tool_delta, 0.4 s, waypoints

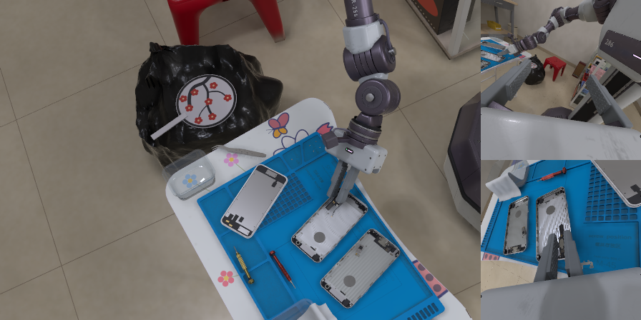R 4 1246 503, -42 61 -68, -74 21 64, 12. L 539 991 457, -69 7 72, 72 -10 69, 104. Camera 1265, -13 89 44, 99 15 0

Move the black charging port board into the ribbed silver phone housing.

R499502499485501487508 L500500500500500500500
